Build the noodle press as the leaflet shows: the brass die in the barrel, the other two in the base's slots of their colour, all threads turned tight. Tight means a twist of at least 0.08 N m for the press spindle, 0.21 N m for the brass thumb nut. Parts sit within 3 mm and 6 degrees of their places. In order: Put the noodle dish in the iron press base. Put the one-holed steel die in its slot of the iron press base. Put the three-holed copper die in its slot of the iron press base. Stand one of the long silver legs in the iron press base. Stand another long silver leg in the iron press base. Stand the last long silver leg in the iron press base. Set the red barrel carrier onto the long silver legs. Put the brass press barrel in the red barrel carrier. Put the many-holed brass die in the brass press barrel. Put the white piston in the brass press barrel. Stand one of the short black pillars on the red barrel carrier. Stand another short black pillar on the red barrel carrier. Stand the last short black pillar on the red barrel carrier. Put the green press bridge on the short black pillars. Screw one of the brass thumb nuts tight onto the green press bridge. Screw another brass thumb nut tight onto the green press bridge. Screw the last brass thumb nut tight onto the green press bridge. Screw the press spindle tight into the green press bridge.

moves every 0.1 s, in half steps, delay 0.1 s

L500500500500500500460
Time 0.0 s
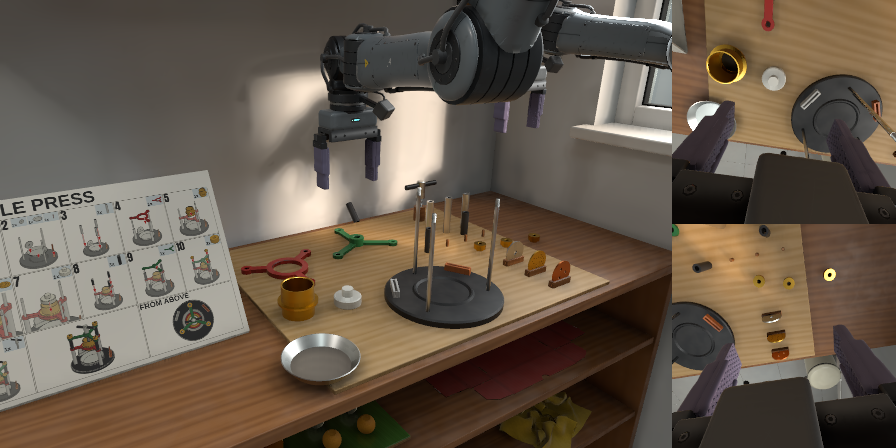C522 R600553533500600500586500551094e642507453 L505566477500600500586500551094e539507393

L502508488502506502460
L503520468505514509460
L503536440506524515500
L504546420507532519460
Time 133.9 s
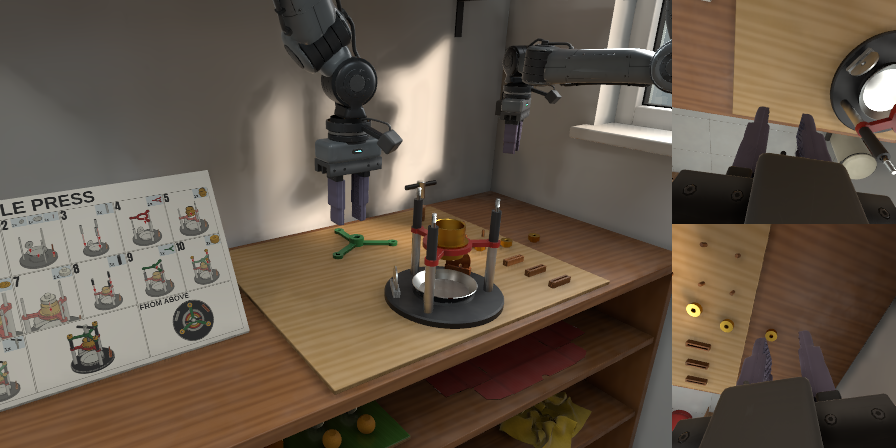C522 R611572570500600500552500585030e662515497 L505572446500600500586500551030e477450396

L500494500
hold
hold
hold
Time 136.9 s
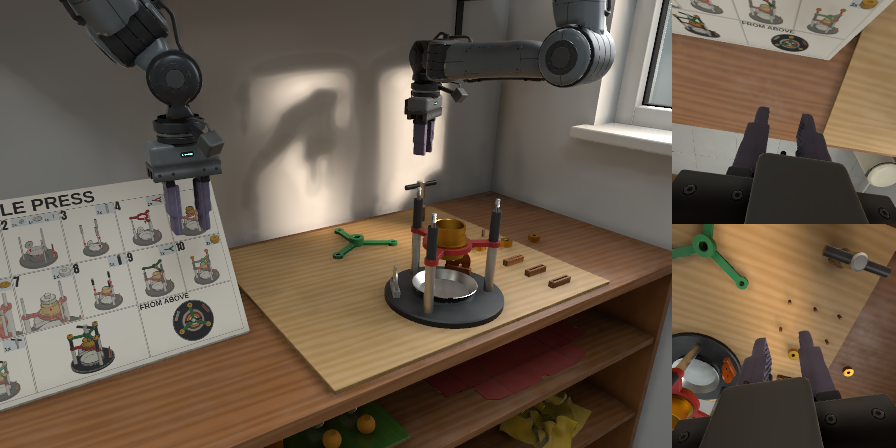C522 R552570552500600500552500585030e602511478 L446570428500600500586500551030e419448377

R494506499500500500524
R477522492
R457540489
R440556482
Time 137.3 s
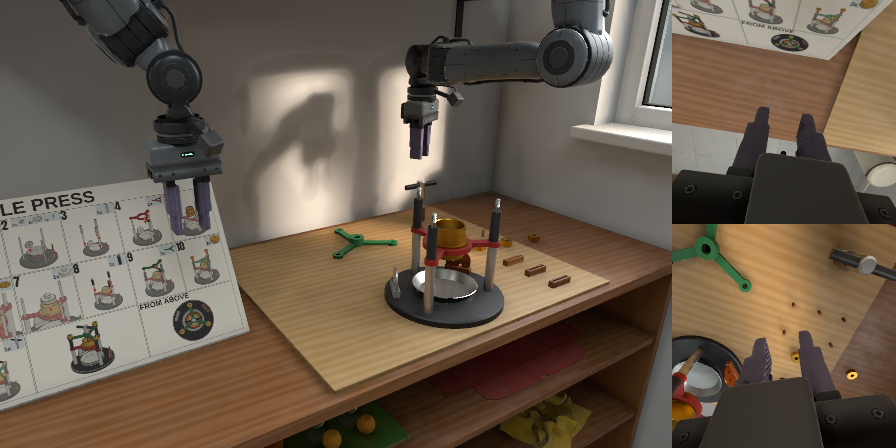C522 R549573551500600500552500585030e601512477 L446570428500600500586500551030e419448377

R426568478
R421576477
R419578477e455500531
R419578477
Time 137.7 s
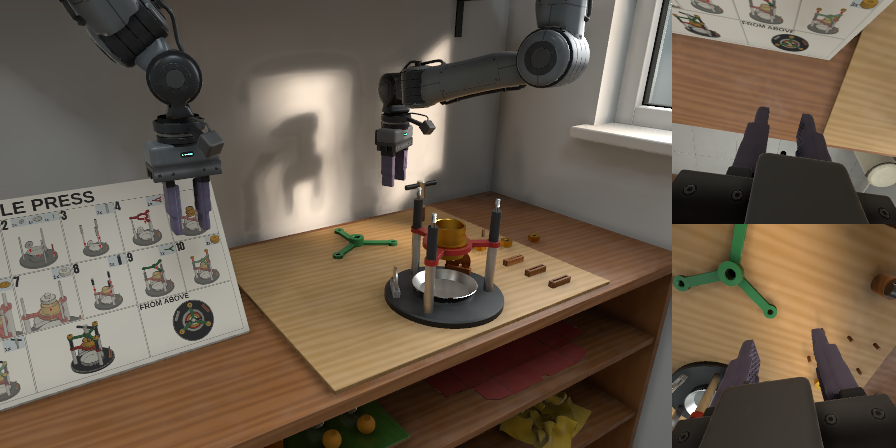C522 R532589547500600500553500585054e594512482 L446570428500600500586500551030e419448377

R421576477
R424570478
R438562480
R461552488
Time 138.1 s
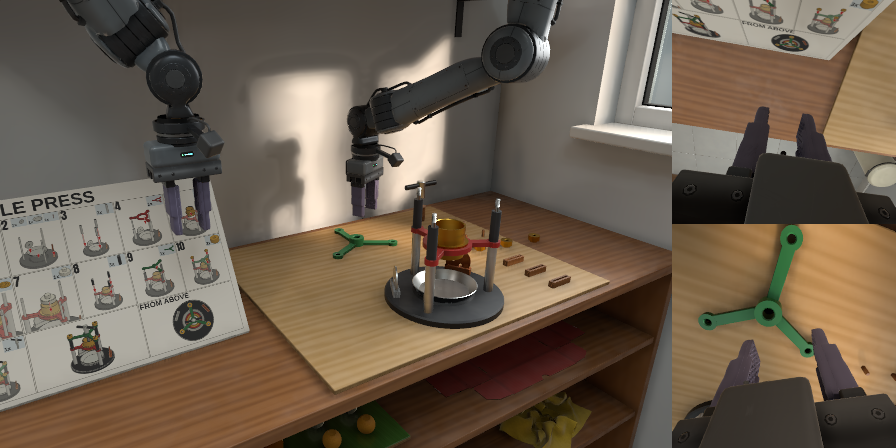C522 R515605542500600500553500585054e580511490 L446570428500600500586500551030e419448377

R481536493
R494516497
hold
hold
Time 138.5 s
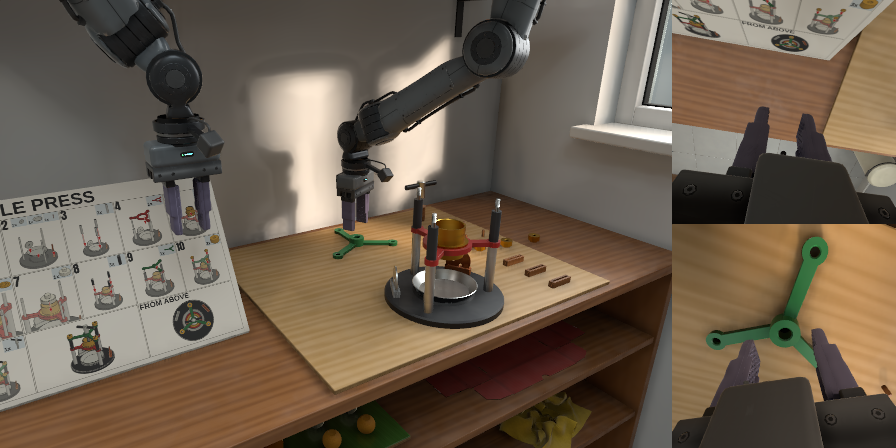C522 R512612540500600500553500585054e572509493 L446570428500600500586500551030e419448377

hold
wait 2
R502502502
hold
R502500502
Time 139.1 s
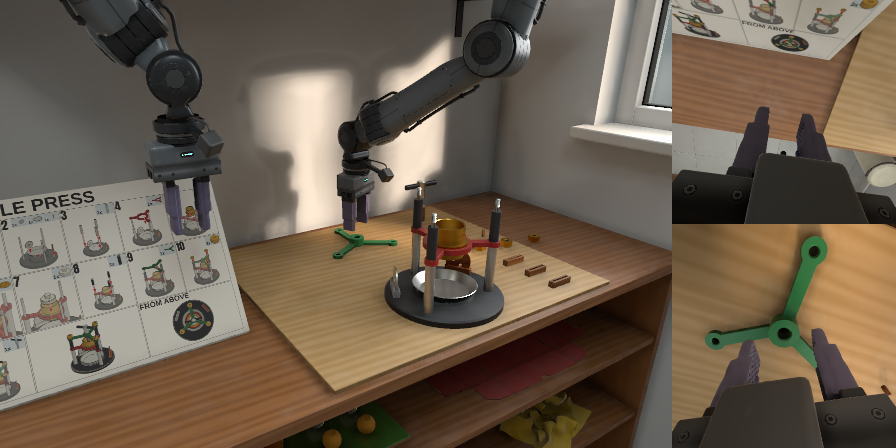C522 R512612541500600500552500585054e573509493 L446570428500600500586500551030e419448377

hold
hold
R500516498500498500500
R498530498
R498534500
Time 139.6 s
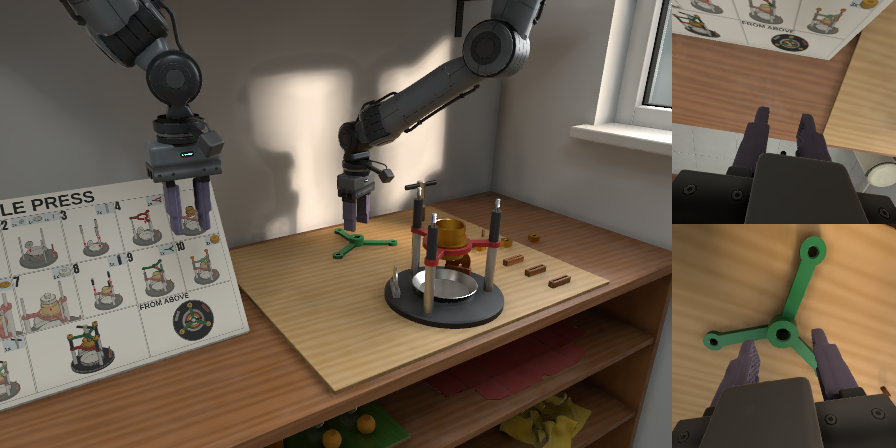C522 R512613541500600500552500585054e572509494 L446570428500600500586500551030e419448377

R498532500
R500528500
R500524500
R500514500
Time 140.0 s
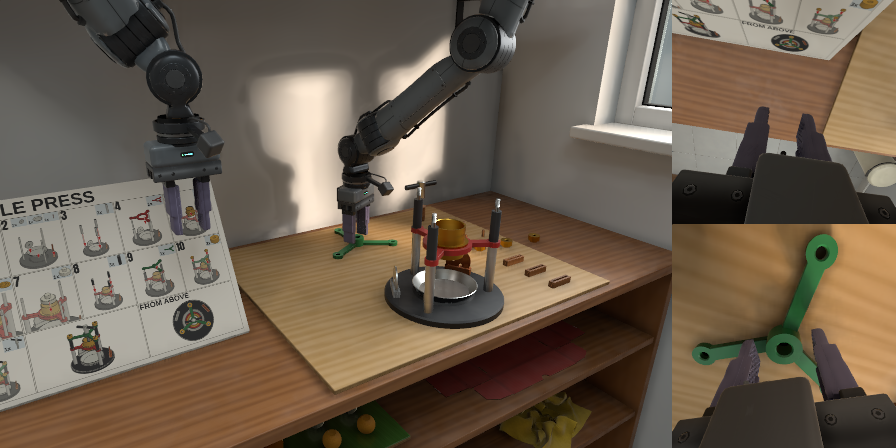C522 R512620541500600500552500586054e567507499 L446570428500600500586500551030e419448377

R500504500
hold
hold
R500504498500500498460
R500504498500500498460
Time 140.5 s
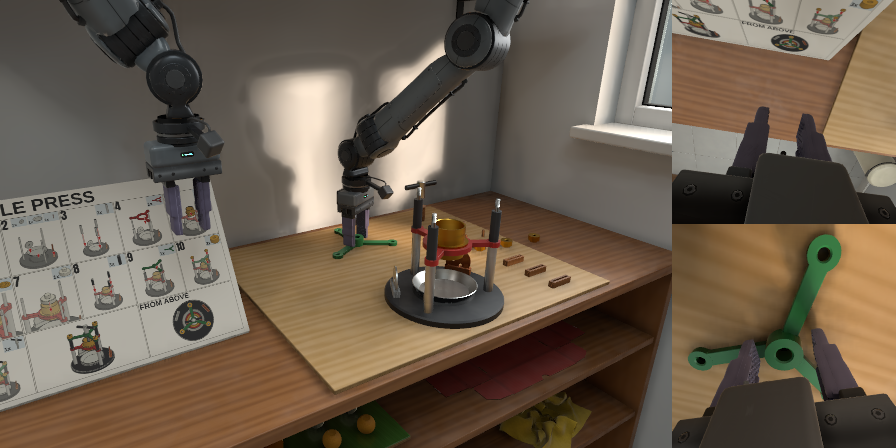C522 R512622541500600500552500586054e565506500 L446570428500600500586500551030e419448377

R502504498502500500460
hold
hold
R502504498500500500460
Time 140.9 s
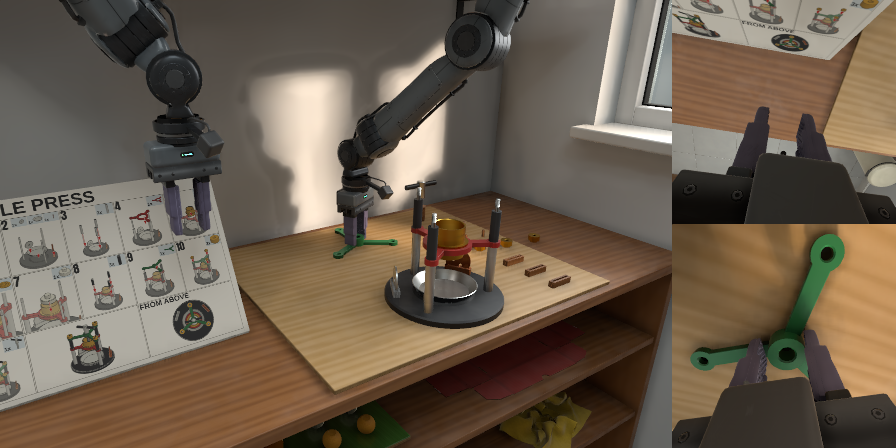C522 R512622541500600500552500586037e565506500 L446570428500600500586500551030e419448377

hold
R502504498
R502490498
R503462496
R508434487
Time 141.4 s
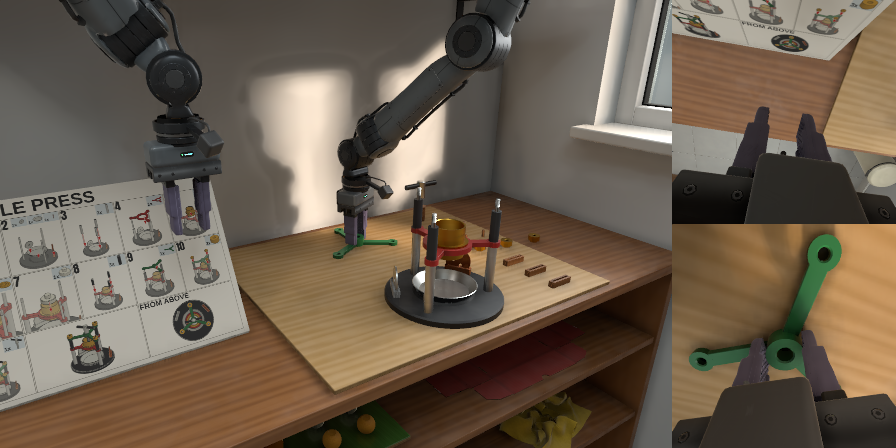C522 R512621540500600500552500586035e566507499 L446570428500600500586500551030e419448377

R519418469500498500500
R532414448
R541414432
R547416420
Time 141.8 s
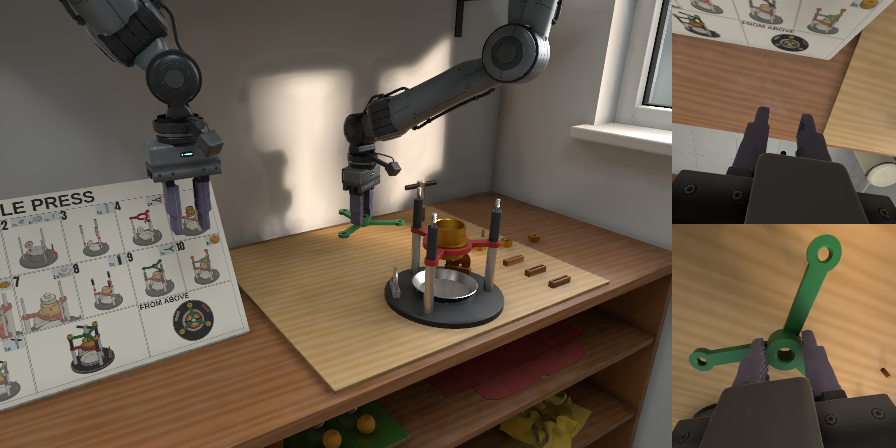C522 R516605534500600500551500586035e582511486 L446570428500600500586500551030e419448377

R550416417500498498500
R550416417
R550418417498498500500
R550418417
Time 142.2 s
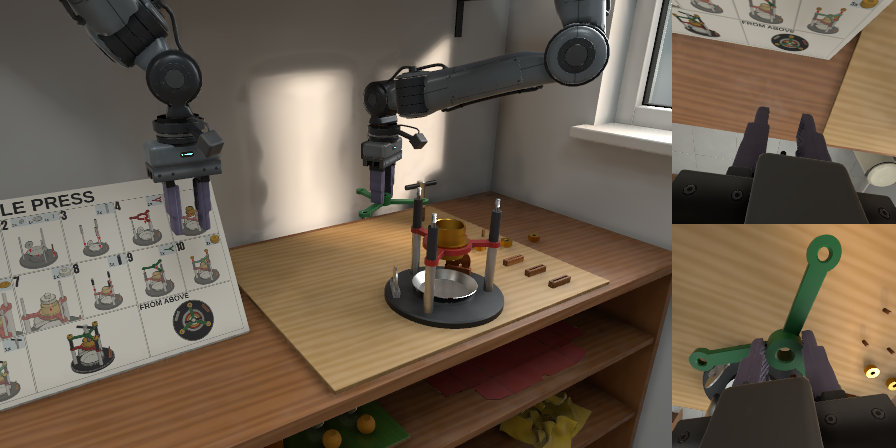C522 R528584514500600501550499586035e610510478 L446570428500600500586500551030e419448377

R550416417
R552420415
R555434409500498500500
R558454404
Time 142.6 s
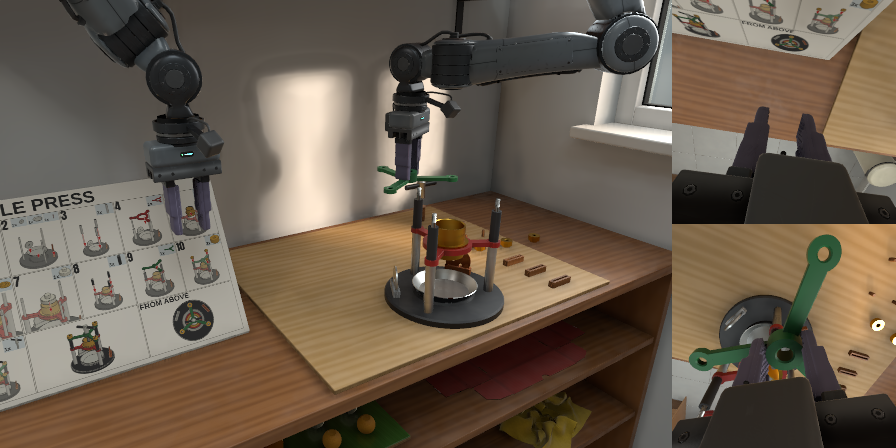C522 R537568498500600501550500587035e625506487 L446570428500600500586500551030e419448377

R560486402498498498500
R554514411
R538530439
R521532469
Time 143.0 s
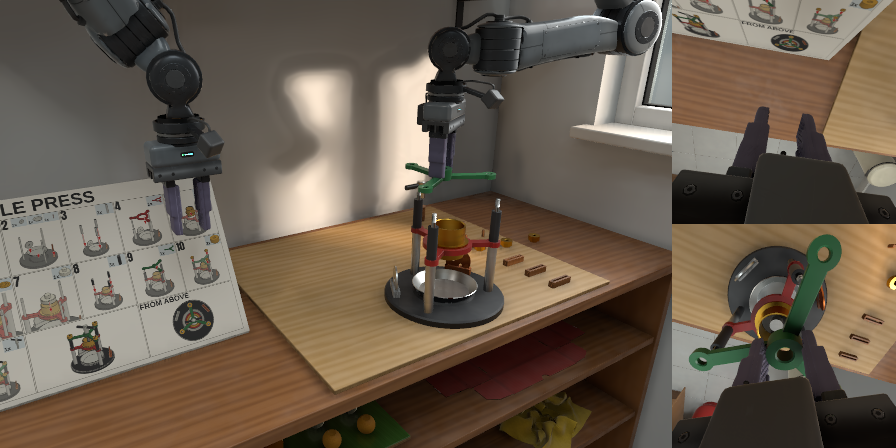C522 R550564478500600501549499587035e633500505 L446570428500600500586500551030e419448377

R508520487
hold
hold
R500500500
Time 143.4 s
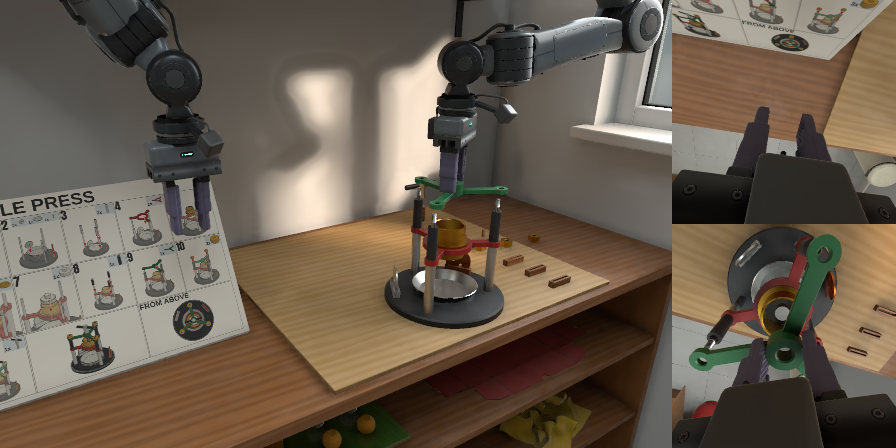C522 R552568474500600500549500587035e634499504 L446570428500600500586500551030e419448377

R500504500
R496514499500500502500
R494522499
R496526497502500502500
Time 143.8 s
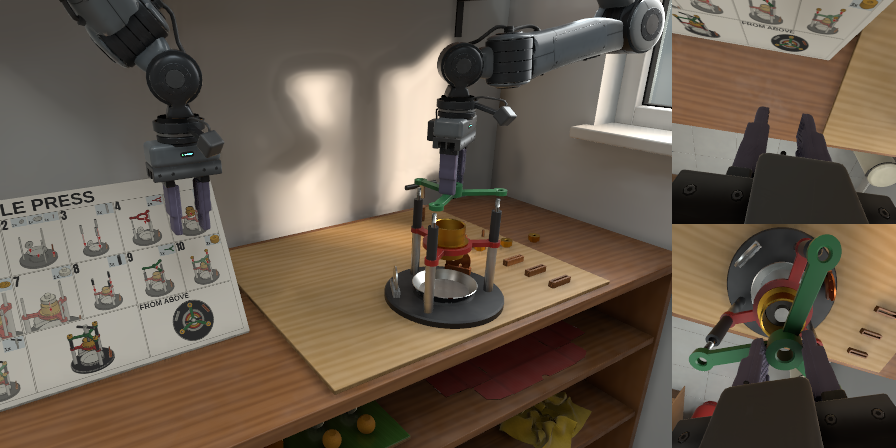C522 R552570474500600500549500587035e635500502 L446570428500600500586500551030e419448377

R498526500
R500528502
R502526498
R502516500
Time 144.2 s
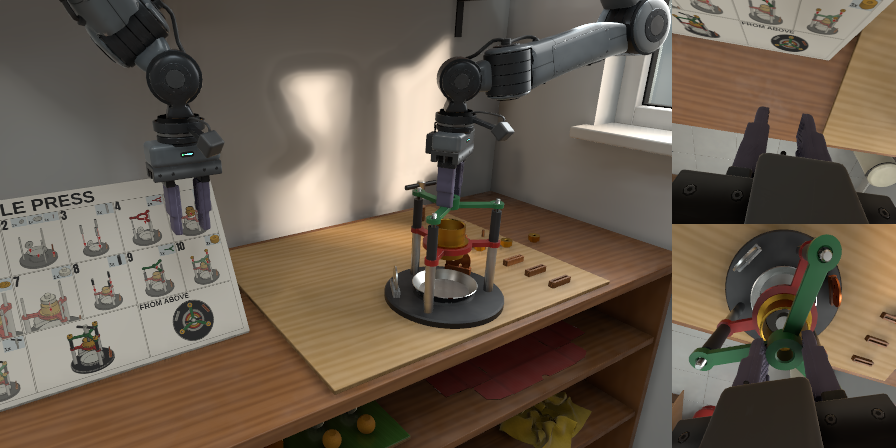C522 R552576474499600501549500587035e635500498 L446570428500600500586500551030e419448377

hold
hold
R500506500500500500511
hold
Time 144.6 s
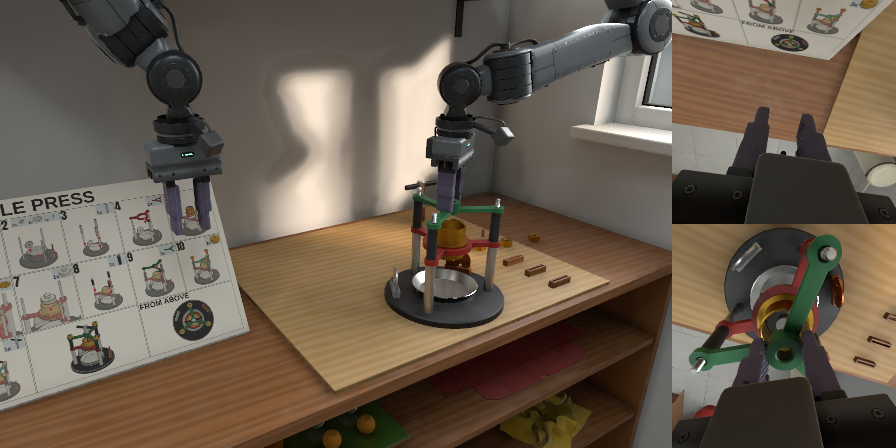C522 R552577474499600500549500587035e635500496 L446570428500600500586500551030e420448377

hold
hold
hold
hold
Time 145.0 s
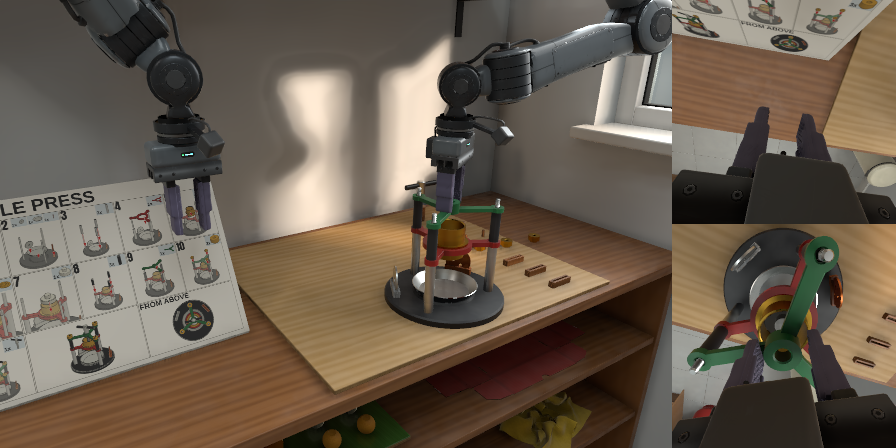C522 R552577474499600500549500587046e636500496 L446570428500600500586500551030e419448377

R500500498500498500500
R502478502502492500500
R510460514502482500500
R532466543500470500500
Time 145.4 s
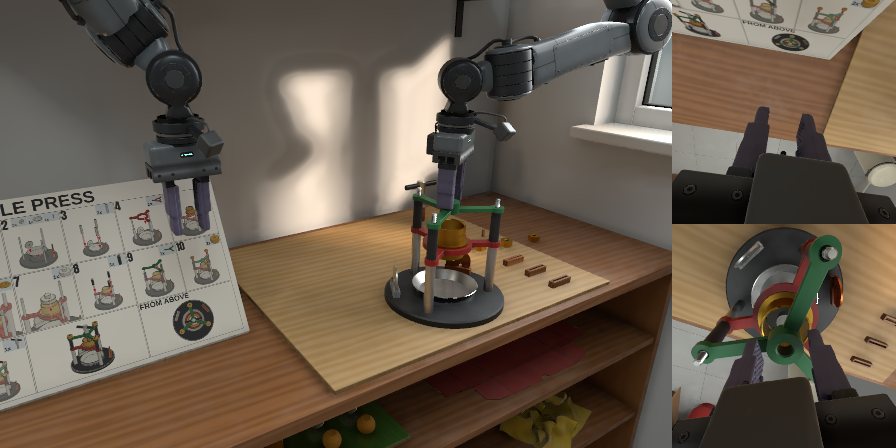C522 R552574474499600501544500590046e636500498 L446570428500600500586500551030e419448377

R550484558500460500500
R555502561500456500500
R551514565502458500500
R551524561502460498500
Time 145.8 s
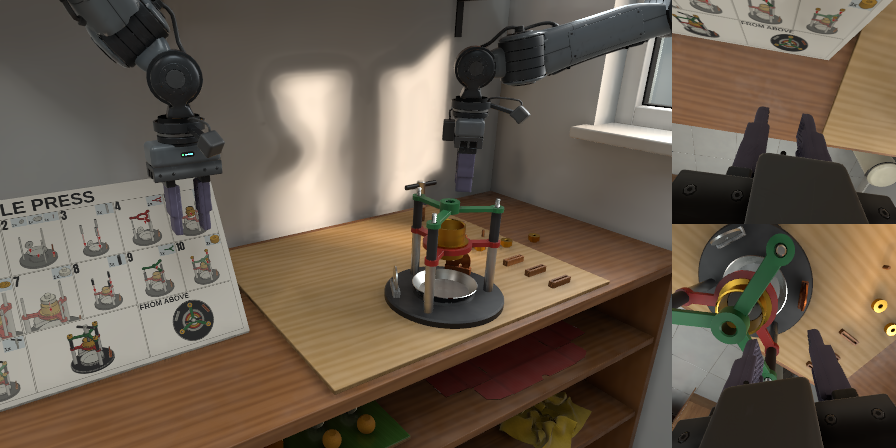C522 R562572487499600500516500599046e648492487 L446570428500600500586500551030e419448377

R556540571502454498500e493484392
R563554577500448498500e477498413
R567562575500446498500
R566564581502446500500
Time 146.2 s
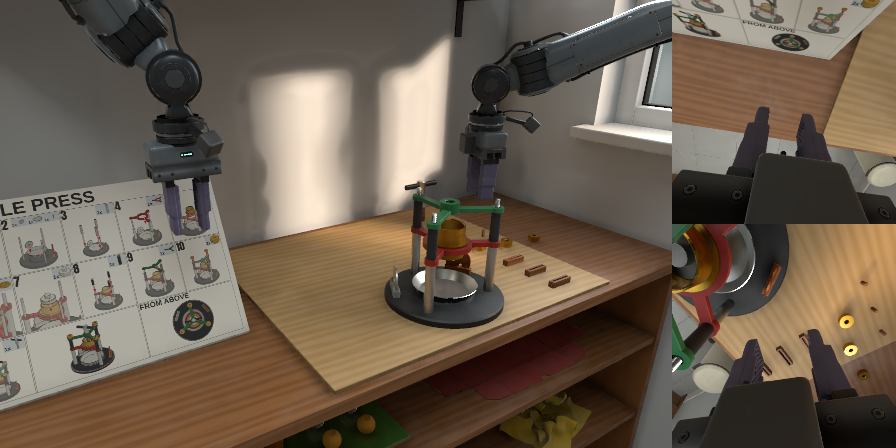C522 R575581502500600500479500598046e648488464 L446570427500600500586500551030e419448377

R565564579500446500500
R563564577500446498500
R561564576500446500500
R561564574500446500500
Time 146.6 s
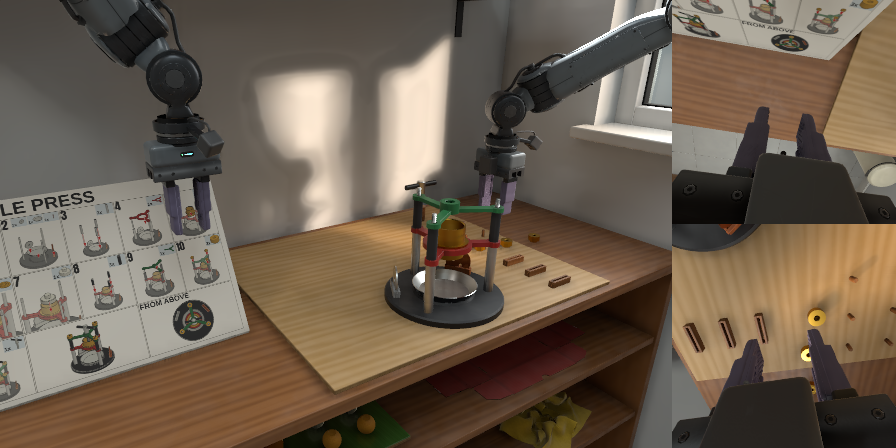C522 R589596519500600500441500581046e648491476 L446570428500600500586500551030e419448377

R560560572500448500500
R554556567500452500500
R539548549500466500500
R520538525500482500500
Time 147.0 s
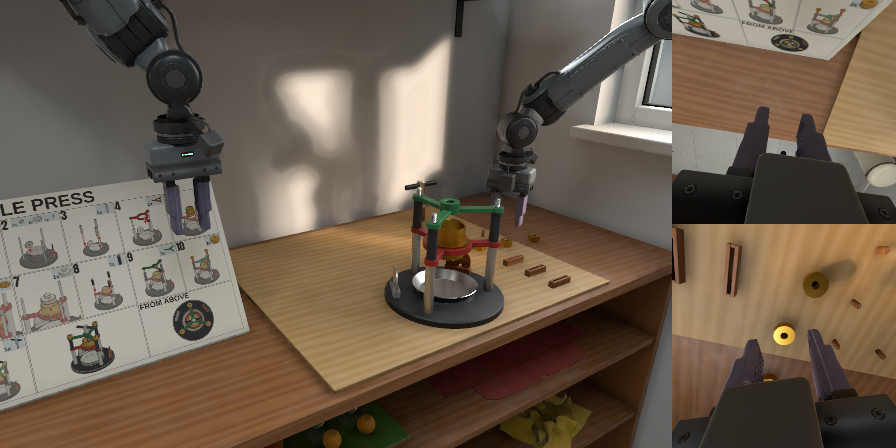C522 R601609534500600500416500554046e649491494 L446570428500600500586500551030e419448377

R507524507500492500500
hold
hold
hold
hold
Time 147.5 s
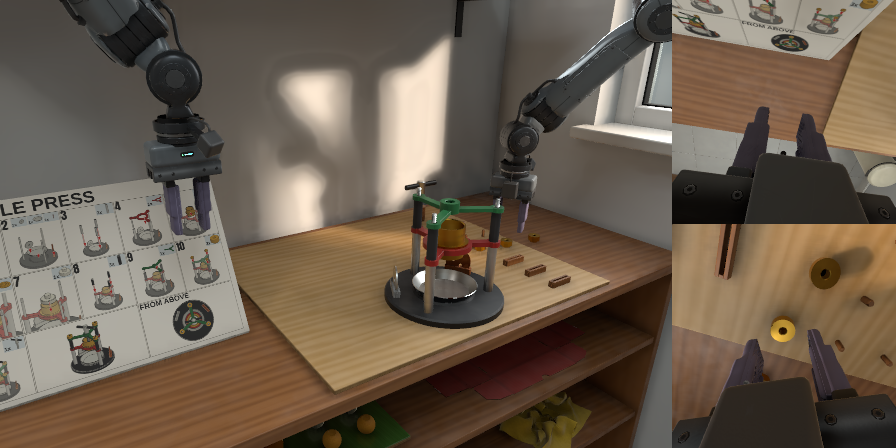C522 R603613536500600500413500549046e647492498 L446570428500600500586500551030e419448377

hold
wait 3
R499516496
R497530493502500498500e481516491
R495534493
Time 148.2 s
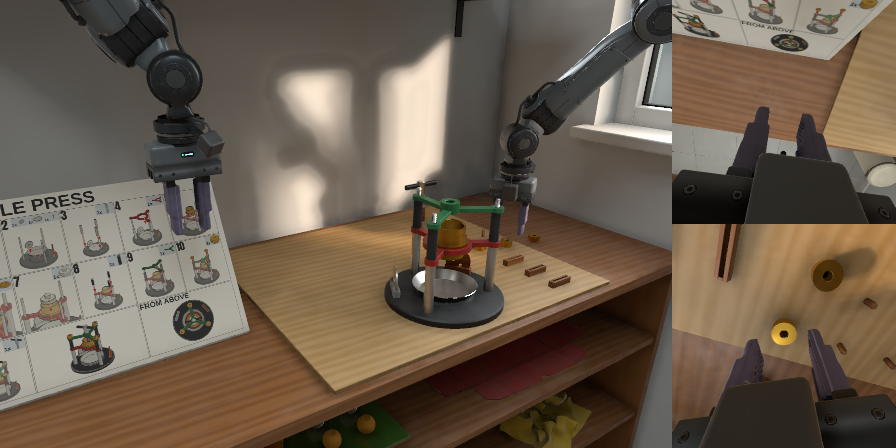C522 R603615536500600500413500549046e646493498 L446570428500600500586500551030e419448377

R499532496
R500528502
R500524502
R500514500
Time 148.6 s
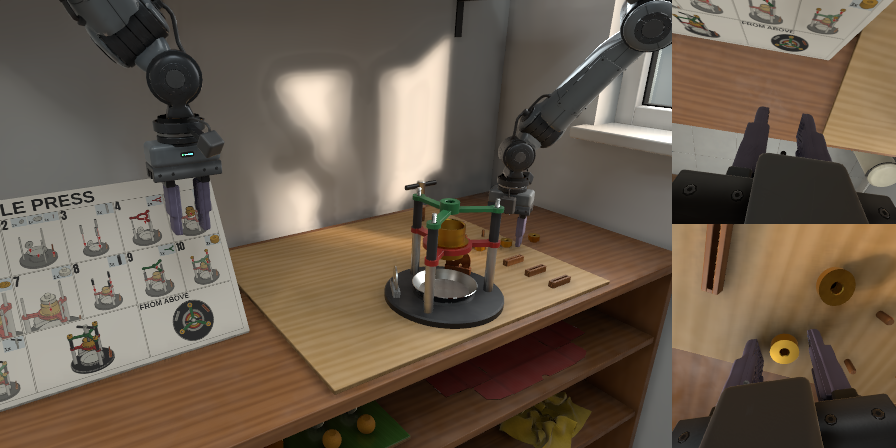C522 R602623535500600501413500549046e641497497 L446570428500600500586500551030e419448377

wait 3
R500500500500500500460
R500500500500500500460
R500500500500500500460
hold
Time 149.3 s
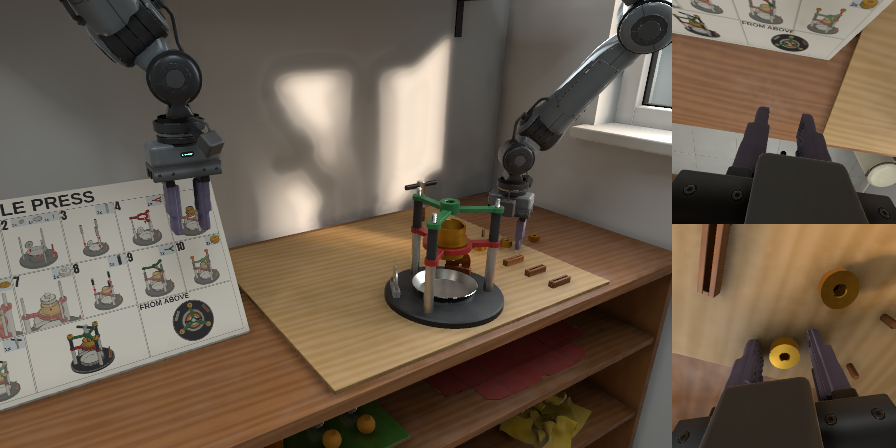C522 R602623535501600501413500549046e640497498 L446570428500600500586500551030e419448377

hold
R500500500500500500462
hold
hold
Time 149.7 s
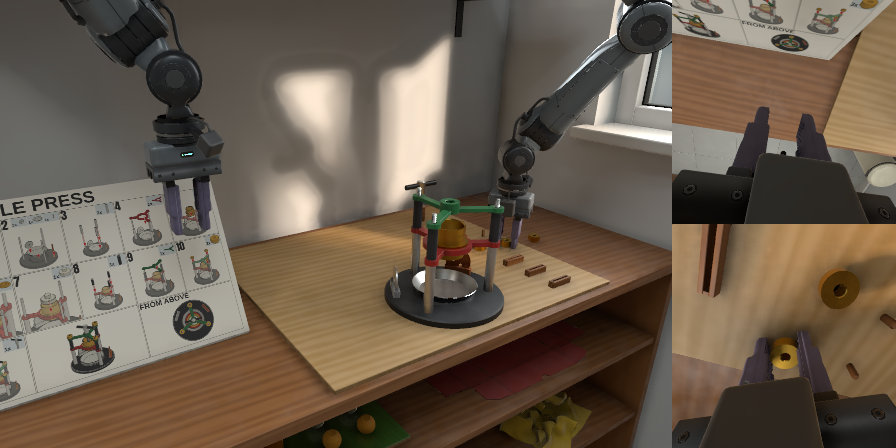C522 R602623535501600501413500549027e640497498 L446570428500600500586500551030e419448377

R500496500500498500500
R500478500500486500500
R499456496500470500500
R494436485498446500500
R486426472498422500500
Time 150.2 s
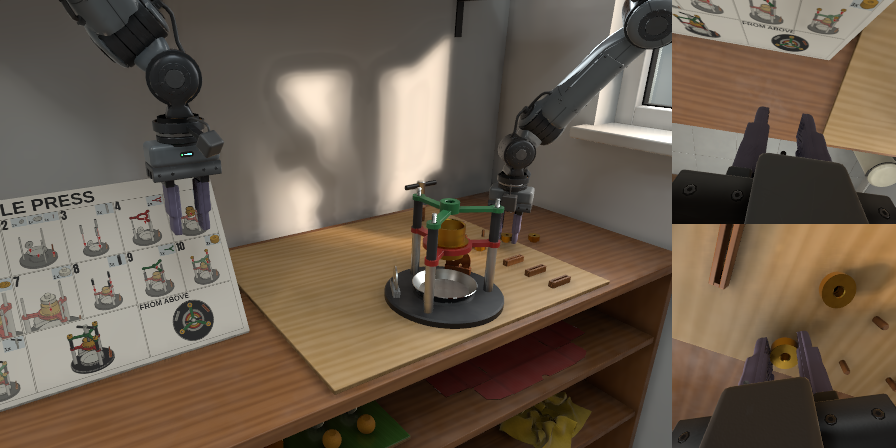C522 R602618535501600501408500539027e644494499 L446570428500600500586500551030e419448377

R477428452498410500500e548448530
R471434437500406500500e538454526
R467438428498404500500e530458529
R466436430498406500500e521464532
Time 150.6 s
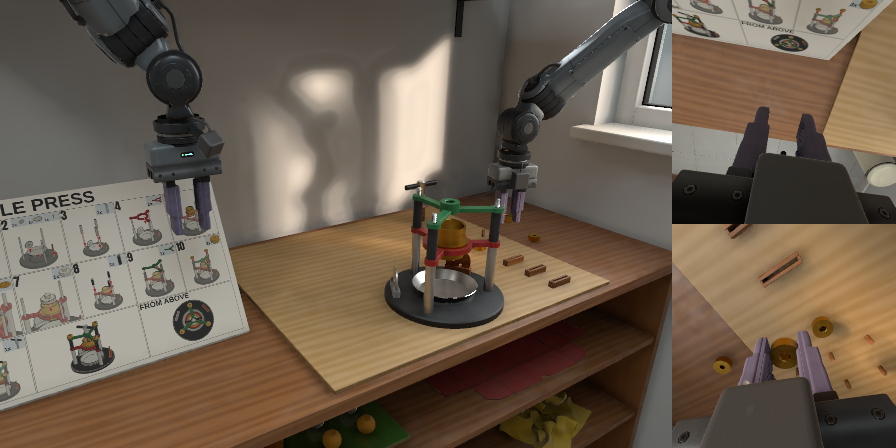C522 R597601523501600501406501466027e656481507 L446570428500600500586500551030e419448377

R466436432498406502500e514470528
R469438428498406502500
R466438430500406500500
R466438430500404500500
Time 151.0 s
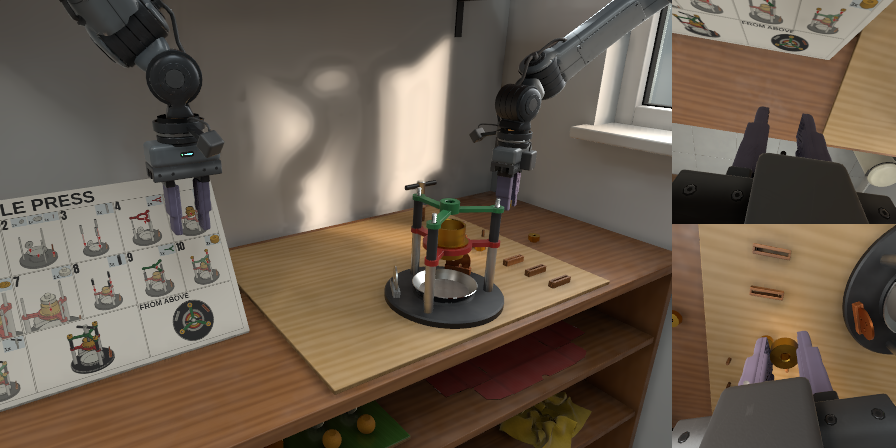C522 R590588509500600500445500417027e658476512 L446570428500600500586500551030e419448377

R467438428500404500500
R467438428500406500500
R467442428498408500500
R465448428498408500500e470524526
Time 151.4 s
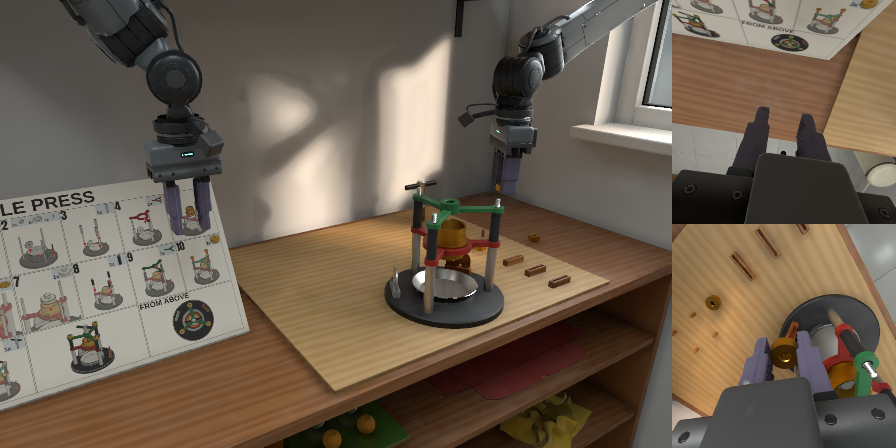C522 R583574493500600501514501401027e657475516 L446570428500600500586500551030e419448377

R467452428500412500500e449534541
R470460433500418500500e441548525
R479484450498440500500e446546510
R489510468498468500500e453532515
